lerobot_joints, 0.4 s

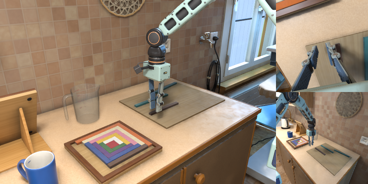R joints 3 35 13 97 -9 49 -65, 543 64 83, 0 1 -100, 98 -19 0, 26. Torso joints 437. Base. Camera 38 783 513, 59 -71 -39, -77 -64 -1
{"j1.pos": 2.6, "j2.pos": 35.1, "j3.pos": 12.8, "j4.pos": 97.0, "j5.pos": -9.0, "j6.pos": 48.9, "j7.pos": -65.4, "grip.pos": 19, "t1.pos": 436.7, "forward.pos": 0.0, "left.pos": 0.0, "turn_left.pos": 0.0}

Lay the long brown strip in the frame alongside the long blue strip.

{"j1.pos": 11.3, "j2.pos": 39.5, "j3.pos": 11.8, "j4.pos": 92.3, "j5.pos": -9.4, "j6.pos": 49.2, "j7.pos": -74.9, "grip.pos": 19, "t1.pos": 436.7, "forward.pos": 0.0, "left.pos": 0.0, "turn_left.pos": 0.0}
